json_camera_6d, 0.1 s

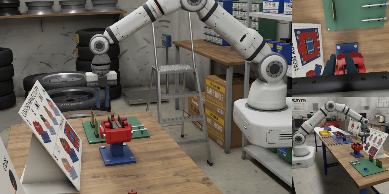R -162 26 1528, 2 97 25, 97 -9 23, 22. Base. Camera 589, -3 -96 -26
{"arm": {"position": [-0.162, 0.026, 1.528], "rotation": [-0.248, -0.239, 0.939, 0.969, -0.086, 0.234], "gripper": 0.022}, "base": [0.000, 0.000, 0.000]}

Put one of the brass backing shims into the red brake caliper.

{"arm": {"position": [-0.181, 0.031, 1.583], "rotation": [-0.248, -0.242, 0.938, 0.969, -0.086, 0.233], "gripper": 0.022}, "base": [0.000, 0.000, 0.000]}
